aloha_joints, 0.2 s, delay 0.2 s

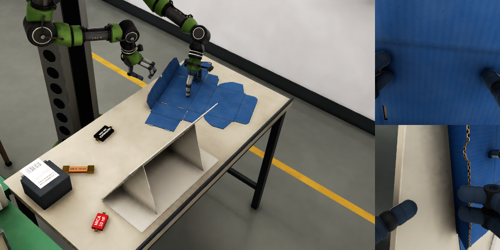R joints -45 -22 104 6 -83 44, 313 -43 859, 58 6 -81, 81 -3 58, 40, tips 0 -29 129, 12 28 130, -12 28 130. L joints -15 11 64 41 -68 92, 497 38 818, 1 1 -100, 1 -100 -1, 101, tips 0 60 145, 12 -59 146, -12 -58 146. Torso joints 784. Base. Camera 941 -1391 2012, -22 69 -69, 93 35 5
[-0.265, 0.191, 1.120, 0.720, -1.185, 1.607, 0.80, 0.000, 0.060, 0.145, 0.012, -0.059, 0.146, -0.012, -0.058, 0.146, -0.794, -0.383, 1.819, 0.099, -1.442, 0.767, 0.32, 0.000, -0.029, 0.129, 0.012, 0.028, 0.130, -0.012, 0.028, 0.130, 0.784, 0.000, 0.000, 0.000]

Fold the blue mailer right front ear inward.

[-0.264, 0.194, 1.078, 0.728, -1.169, 1.582, 0.78, 0.000, 0.058, 0.146, 0.012, -0.057, 0.147, -0.012, -0.057, 0.146, -0.462, -0.465, 1.828, 0.112, -1.552, 0.436, 0.32, 0.000, -0.029, 0.130, 0.012, 0.028, 0.130, -0.012, 0.028, 0.130, 0.783, 0.000, 0.000, 0.000]
